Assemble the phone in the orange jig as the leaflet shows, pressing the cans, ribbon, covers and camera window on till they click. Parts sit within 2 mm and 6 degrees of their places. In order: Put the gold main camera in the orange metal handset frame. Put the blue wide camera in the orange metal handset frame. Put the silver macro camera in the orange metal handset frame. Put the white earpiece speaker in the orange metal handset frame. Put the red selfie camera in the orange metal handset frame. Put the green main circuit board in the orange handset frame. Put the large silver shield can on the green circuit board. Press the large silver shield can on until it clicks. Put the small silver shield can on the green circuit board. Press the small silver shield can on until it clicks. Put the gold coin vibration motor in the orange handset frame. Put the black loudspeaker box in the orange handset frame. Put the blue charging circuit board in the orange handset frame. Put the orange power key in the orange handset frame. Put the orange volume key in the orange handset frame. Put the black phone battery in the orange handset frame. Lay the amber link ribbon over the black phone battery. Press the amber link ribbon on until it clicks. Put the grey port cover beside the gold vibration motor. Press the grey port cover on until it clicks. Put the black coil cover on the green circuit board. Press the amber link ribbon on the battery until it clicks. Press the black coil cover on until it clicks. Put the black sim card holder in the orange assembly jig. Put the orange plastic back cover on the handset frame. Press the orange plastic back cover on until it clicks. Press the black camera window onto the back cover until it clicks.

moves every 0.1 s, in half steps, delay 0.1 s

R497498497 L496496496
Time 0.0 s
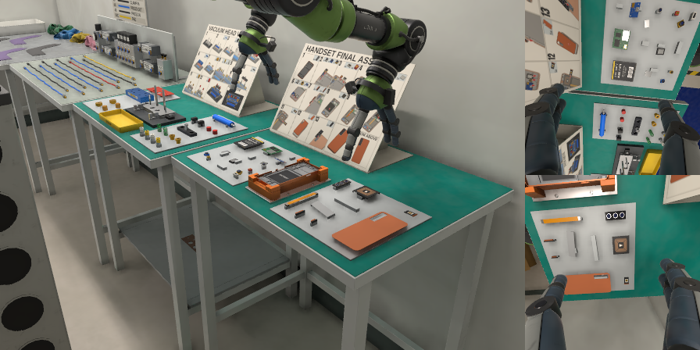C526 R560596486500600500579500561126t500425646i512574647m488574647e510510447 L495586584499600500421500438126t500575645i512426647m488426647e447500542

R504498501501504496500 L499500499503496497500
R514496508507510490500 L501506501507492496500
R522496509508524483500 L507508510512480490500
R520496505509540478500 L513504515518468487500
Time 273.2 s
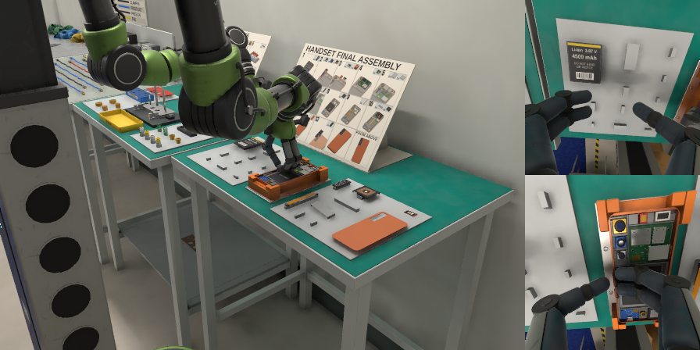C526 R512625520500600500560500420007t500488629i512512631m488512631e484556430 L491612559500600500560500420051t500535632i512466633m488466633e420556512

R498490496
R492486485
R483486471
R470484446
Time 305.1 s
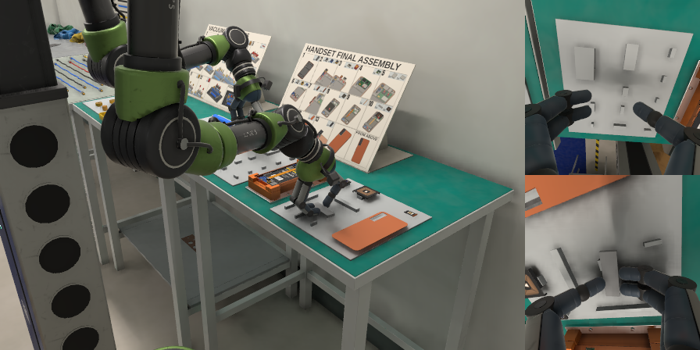C526 R533631477513599507412514455016t500483630i512516631m488516631e464556396 L491612559500600500560500420053t500535633i512466634m488466634e420556512

Rt500505500m500495500
Rt500501499i500499499m500499499
Rt500502498i500498498m500498498
hold
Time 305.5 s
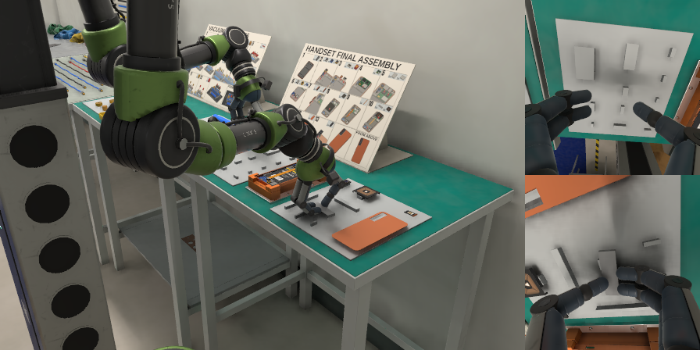C526 R533630477513599507412515455010t500486630i512513632m488513631e464555396 L491612559500600500560500420053t500535633i512466634m488466634e420556512

Rt500503498i500497498m500497499
Rt500503499i500497499
hold
hold
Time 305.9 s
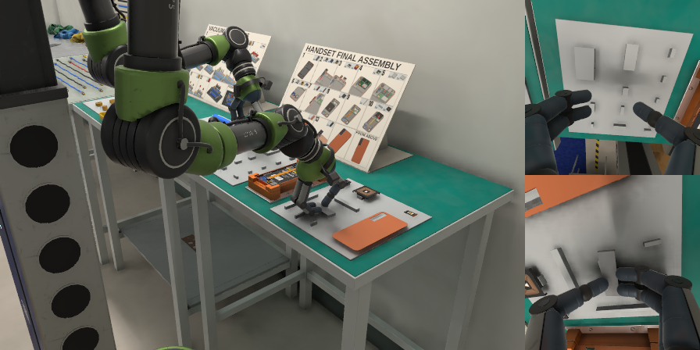C526 R533631477513599507412515455009t500486629i512512630m488512630e464556396 L491612559500600500560500420053t500535633i512466634m488466634e420556512

R499496499
R497492500
R488486508500498500500
R474478520501496501500
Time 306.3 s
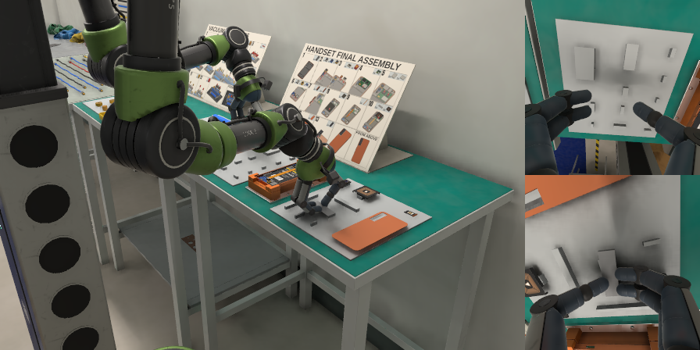C526 R533630477513599507412515455008t500487629i512511630m488512630e464555396 L491612559500600500560500420053t500535633i512466634m488466634e420556512

R448464540501492501500
R425454559503490503500
R408456573504488504500
R401464581506486505500
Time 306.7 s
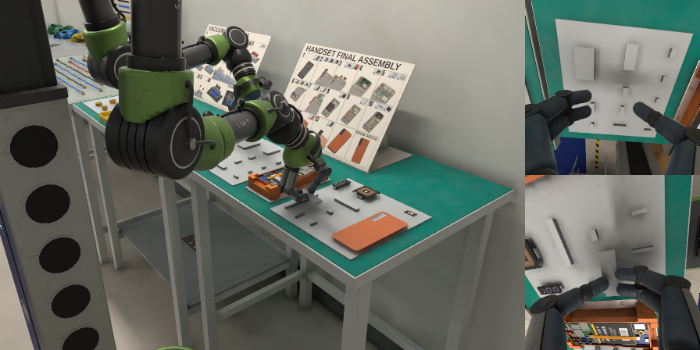C526 R524624485512599508414515451008t500487629i512511630m488512631e466555394 L491612559500600500560500420053t500535633i512466634m488466634e420556512

R401478581506486505500
R405490579506486505500
R424500564503490505500 L499498499
R446504546502492504500
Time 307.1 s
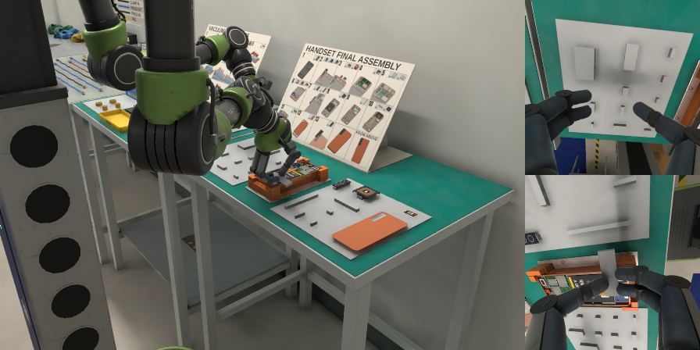C526 R510621497509599512417514445008t500487629i512511630m488512631e472556397 L491612559500600500560500420053t500535633i512466634m488466634e420556512

R469508526
R484508512
hold
R499502499501500501500
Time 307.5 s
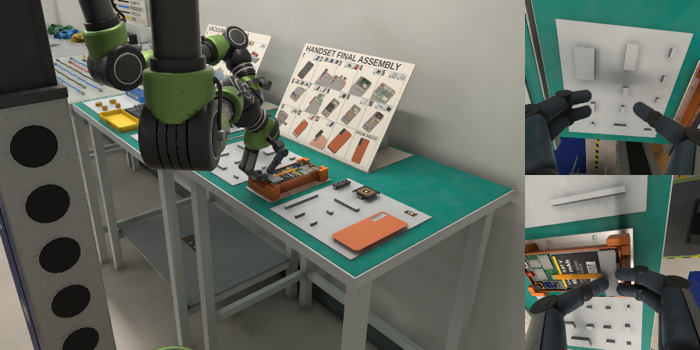C526 R503622503507599512419513443008t500487629i512511630m488512631e474557401 L491612559500600500560500420053t500535633i512466634m488466634e420556512

hold
hold
hold
hold
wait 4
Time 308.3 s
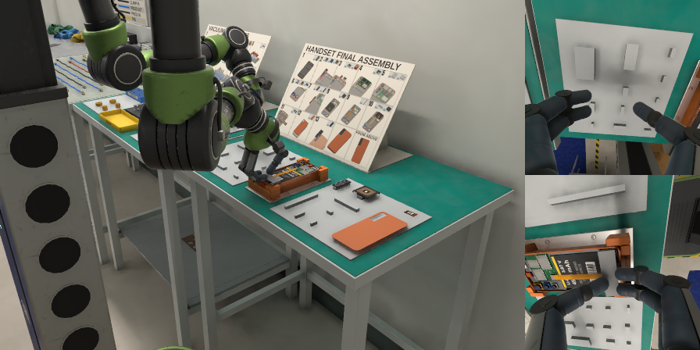C526 R503622503507599513419513443008t500487629i512511630m488512631e474557401 L491612559500600500560500420053t500535633i512466634m488466634e420556512

R499502501492500506500
R499504501484500509500m500499499
R499506501485500508500t500502499
R500506500490500505500
R499504499t500501500i500499500
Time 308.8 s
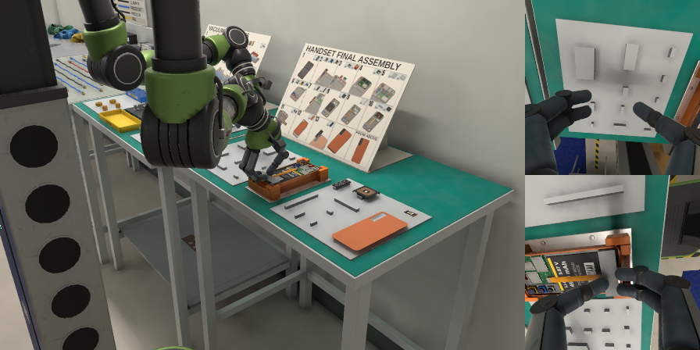C526 R503623503503600507419507442008t500487629i512511630m488512630e474557404 L491612559500600500560500420053t500535633i512466634m488466634e420556512

Rm500499500
hold
hold
hold
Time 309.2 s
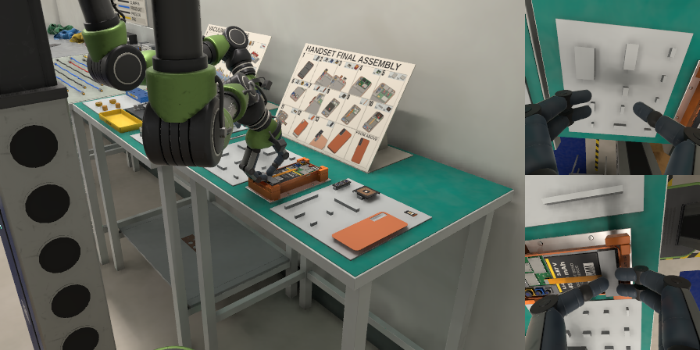C526 R503623503502600505419505442008t500487629i512511630m488512630e474557405 L491612559500600500560500420053t500535633i512466634m488466634e420556512

R500504497
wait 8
R501504496
hold
hold
hold
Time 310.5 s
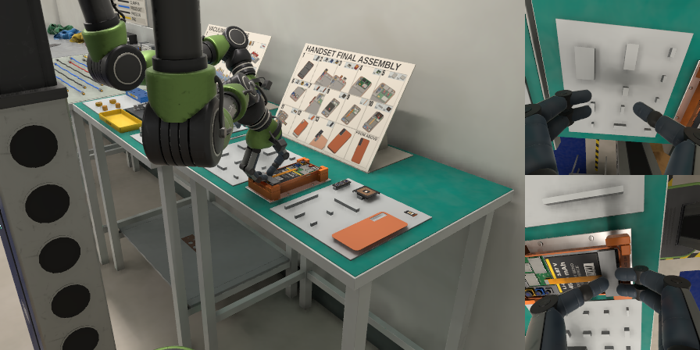C526 R503623503502600505419505442008t500487629i512511630m488512630e474557405 L491612559500600500560500420053t500535633i512466634m488466634e420556512

hold
hold
Rm500500499
Rt500499500i500501500m500501499
Rt500497500i500503500m500503499
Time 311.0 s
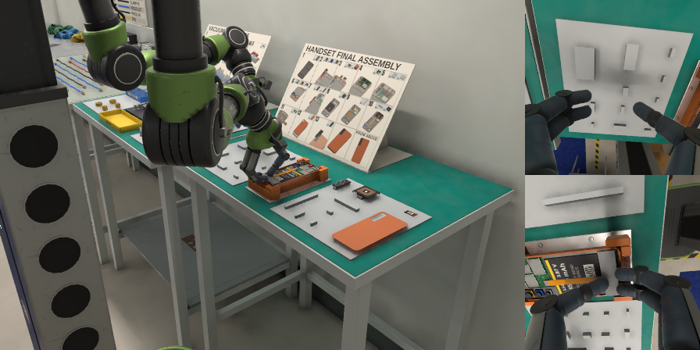C526 R503624503502600505419505442008t500487629i512511630m488512631e474557405 L491612559500600500560500420053t500535633i512466634m488466634e420556512

Rt500496501i500505501m500504500
Rt500496501m500504500
Rt500496501
Rt500496501i500501500
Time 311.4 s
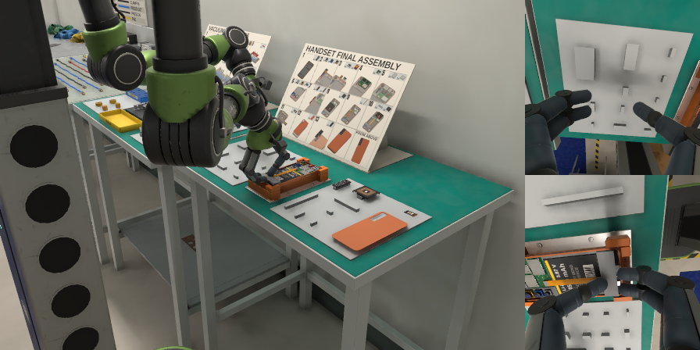C526 R503624503502600505419505442013t500485629i512515631m488515630e474557405 L491612559500600500560500420053t500535633i512466634m488466634e420556512

hold
Rt500499500
Rt500501500
hold
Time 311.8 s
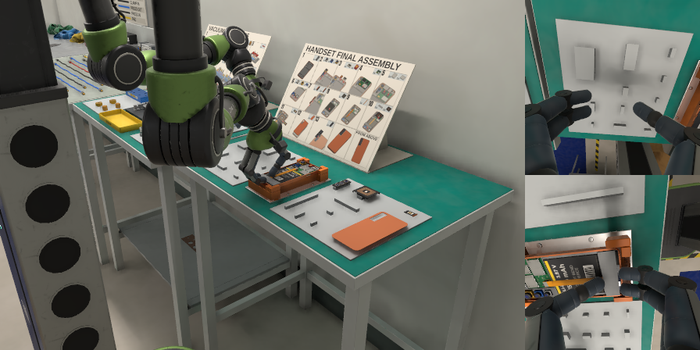C526 R503624503502600505419505442017t500482630i512516631m488516630e474557405 L491612559500600500560500420053t500535633i512466634m488466634e420556512

hold
R499496499
R501494499
R507492501500498497500
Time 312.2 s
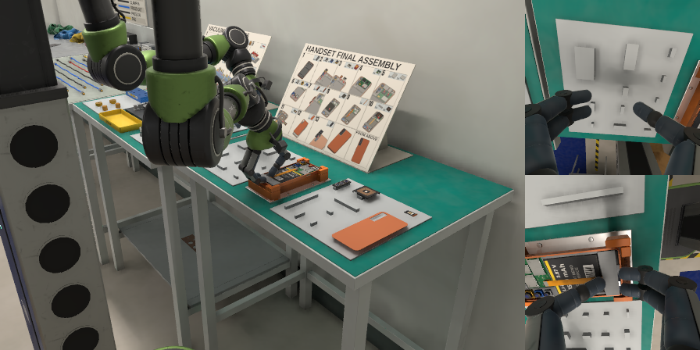C526 R503624503502600505419505442016t500483630i512516631m488516630e474557405 L491612559500600500560500420053t500535633i512466634m488466634e420556512

R517494505500498494500
R523496507501496493500
R525498509501496493500
R517502505
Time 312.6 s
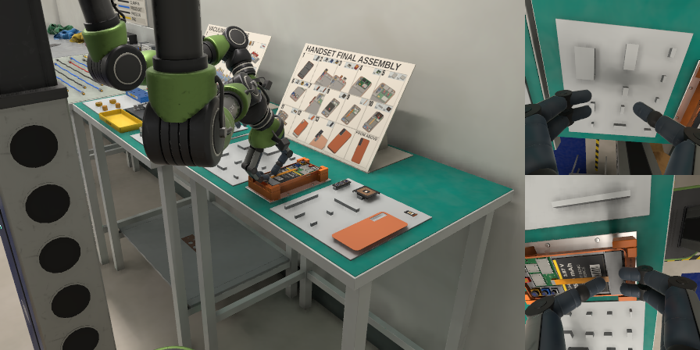C526 R505623504504600505419507441016t500483630i512516631m488516630e474557406 L491612559500600500560500420053t500535633i512466634m488466634e420556512

R509506502
R503506500500500497500
R499504499
hold
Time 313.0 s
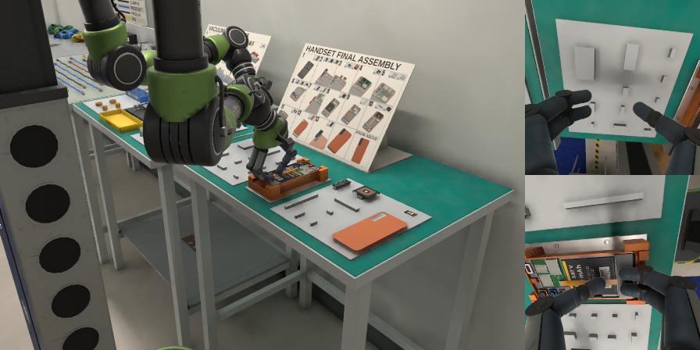C526 R508624505507600505420508440016t500483630i512516631m488516630e474557407 L491612559500600500560500420053t500535633i512466634m488466634e420556512

hold
R497500500i500501500
hold
R497502500m500501501
R499504499i500501501
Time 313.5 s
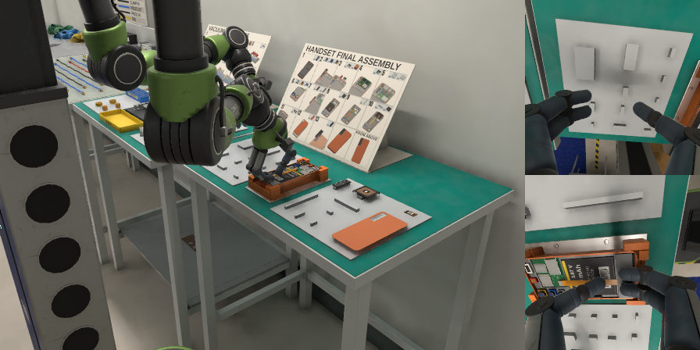C526 R508624505507600505420509440016t500483630i512516630m488516630e474557407 L491612559500600500560500420053t500535633i512466634m488466634e420556512

R499506499
R499506499
R499506499i500501501
R499508499
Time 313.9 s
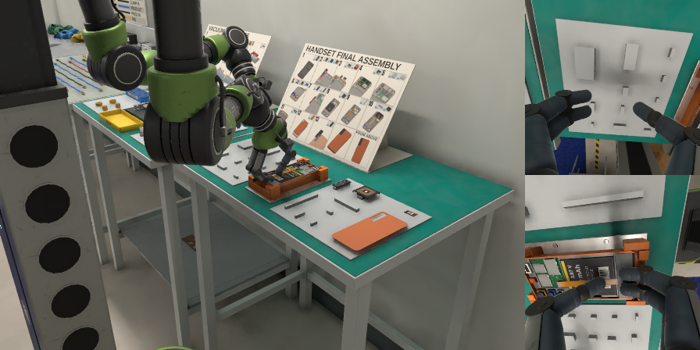C526 R508624505507600505420509440016t500483630i512516630m488516630e474557407 L491612559500600500560500420053t500535633i512466634m488466634e420556512

hold
Ri500502502m500502502
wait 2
R499498499
R501490499t500499500m500502503
R514488494i500502503
R533488490500502500500i500501501
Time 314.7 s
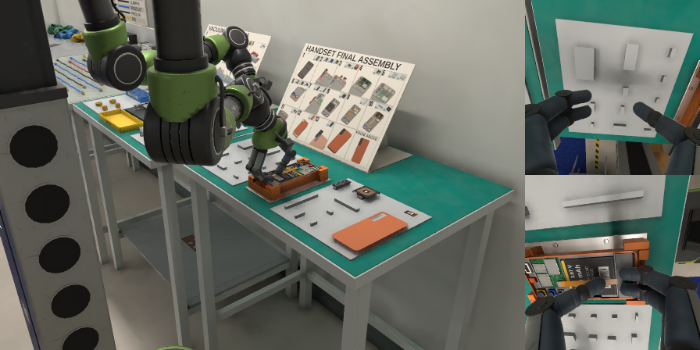C526 R508624505507600505420509440017t500483630i512517631m488517631e474558407 L491612559500600500560500420053t500535633i512466634m488466634e420556512

R566488484499502501500i500499499m500499499
R598490478497502503500
R623492473497502506500
R636496471497502506500t500496500i500504500m500503499
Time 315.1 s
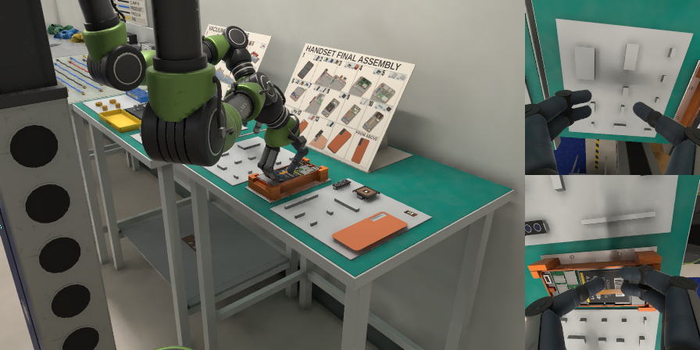C526 R517622503506600504420507441018t500482630i512517631m488517632e474558408 L491612559500600500560500420053t500535633i512466634m488466634e420556512

R643498469496502504500t500493500i500508500m500508499
R643500469496504504500t500497500i500504500m500504500
R640506470t500492500i500508500m500509500
R630516471497504503500
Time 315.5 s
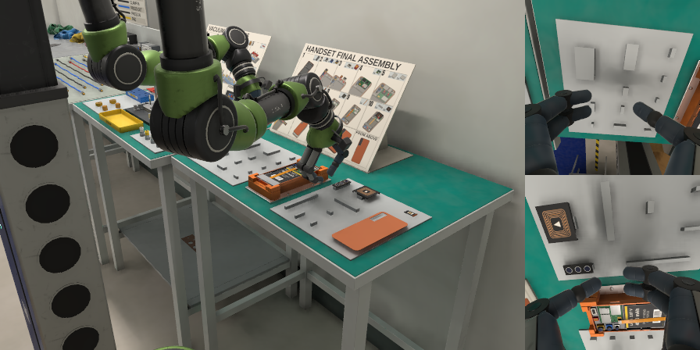C526 R540622498502600502419503442028t500477630i512522631m488522631e477558415 L491612559500600500560500420053t500535633i512466634m488466634e420556512

R603522474
R574524483497502500500
R542516489
R518508495
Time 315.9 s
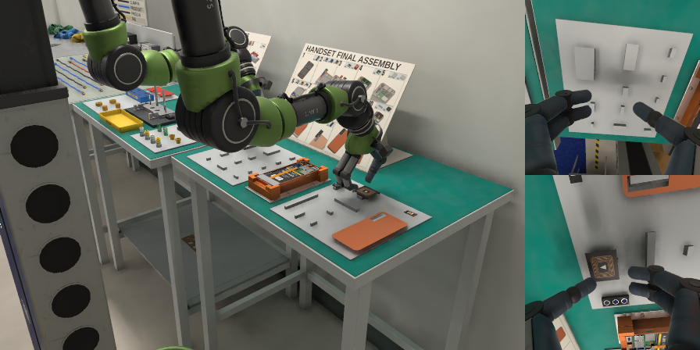C526 R558625494500600501418500443039t500471630i512527631m488528631e485557422 L491612559500600500560500420053t500535633i512466634m488466634e420556512

hold
hold
hold
hold
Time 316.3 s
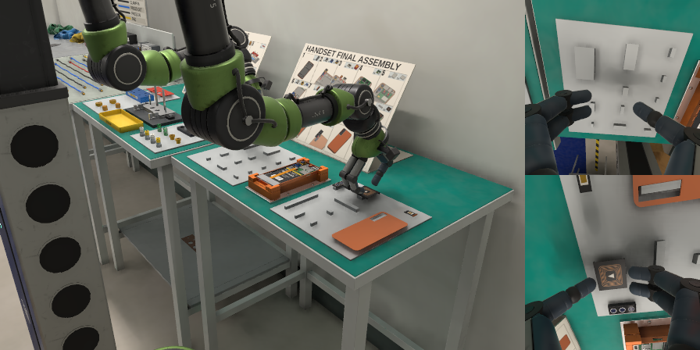C526 R562626493500600500418500443040t500471630i512528631m488528631e486556423 L491612559500600500560500420053t500535633i512466634m488466634e420556512

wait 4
R499504499
R499508499
R497512500
R499510501
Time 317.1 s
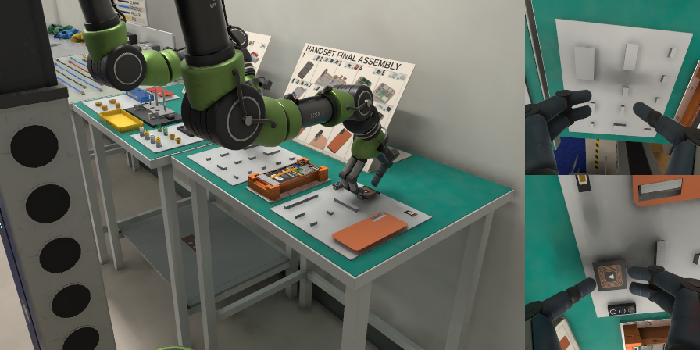C526 R561627493500600500418500443040t500471630i512528631m488528631e486556423 L491612559500600500560500420053t500535633i512466634m488466634e420556512

R497510500
R499508499
hold
hold
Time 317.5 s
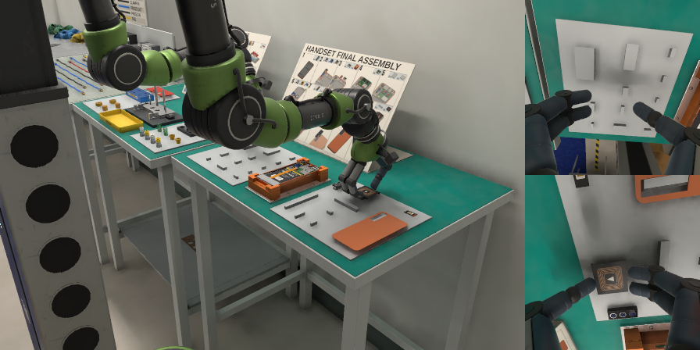C526 R561629493500600500418500443040t500471630i512528631m488528631e486556424 L491612559500600500560500420053t500535633i512466634m488466634e420556512

hold
Ri500494500m500495500
hold
Rm500495500
Ri500499500m500495500
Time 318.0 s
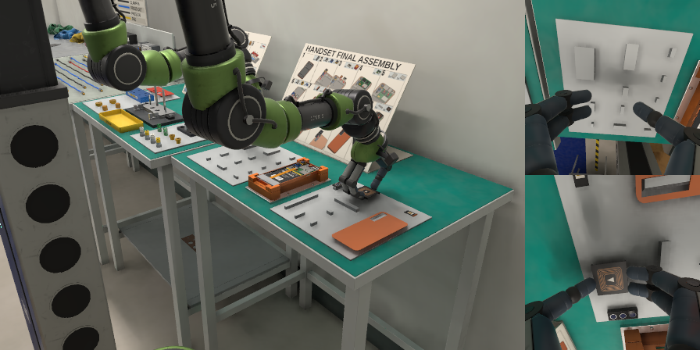C526 R561629493500600500418500443037t500471630i512524631m488525631e486556424 L491612559500600500560500420053t500535633i512466634m488466634e420556512

Rt500502499i500499499m500499499
Rt500504498i500498498m500499499
hold
Rt500503499i500498499m500499499
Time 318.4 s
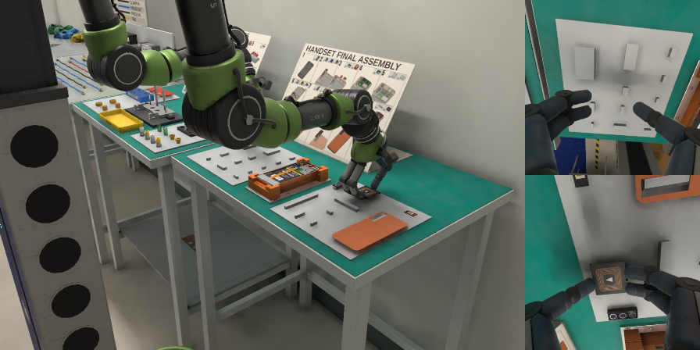C526 R561629493500600500418500443035t500471629i512523631m488523631e486556424 L491612559500600500560500420053t500535633i512466634m488466634e420556512

Rm500499500
Ri500498500
hold
Rm500499500
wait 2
R486492506t500502500
R470484519
R441468536i500498499m500499500
R415458553500498500500
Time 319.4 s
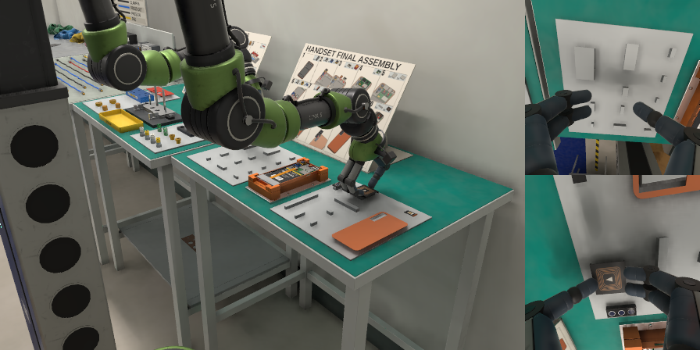C526 R560628495500600500418500443032t500474628i512522630m488522630e486556423 L491612559500600500560500420053t500535633i512466634m488466634e420556512

R395458564i500497499
R385466572503498500500
R385480572
R391490568
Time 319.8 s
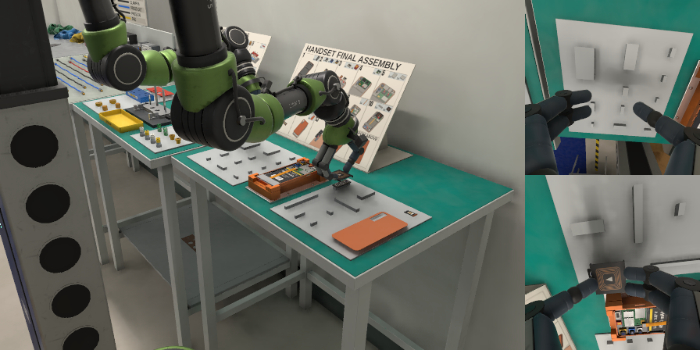C526 R544622505501600500418501442032t500473629i512522630m488522630e482557423 L491612559500600500560500420053t500535633i512466634m488466634e420556512

R412500553
R437508538
R463512520
R484512509
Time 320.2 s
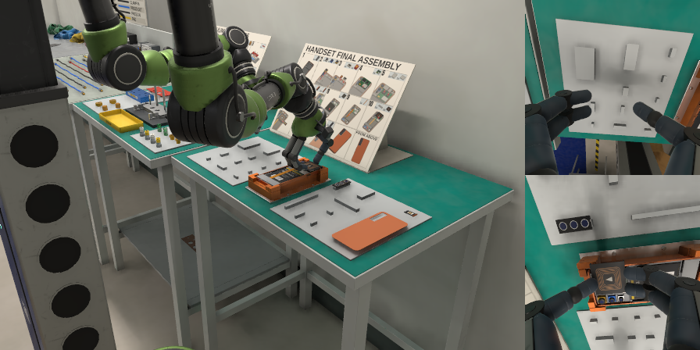C526 R528622515501600501418501442032t500473629i512522630m488522630e480557425 L491612559500600500560500420053t500535633i512466634m488466634e420556512

hold
hold
R499500499
hold
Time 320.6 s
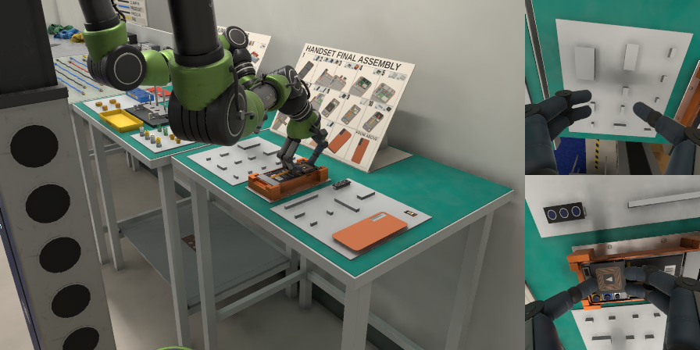C526 R526623516500600501418501442032t500473629i512522630m488522630e480557425 L491612559500600500560500420053t500535633i512466634m488466634e420556512

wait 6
R500502500501498501500
R501504499
R501504499503498500500
hold
hold
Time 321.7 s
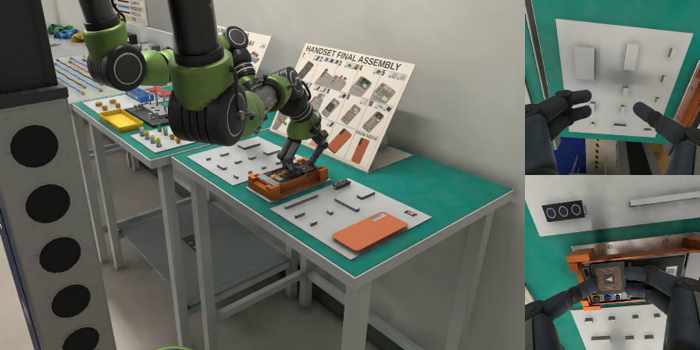C526 R526624516500600502419501442032t500473629i512522630m488522630e480557425 L491612559500600500560500420053t500535633i512466634m488466634e420556512

hold
Ri500498500
Rt500501500i500499500
Rt500499500i500501500m500501500
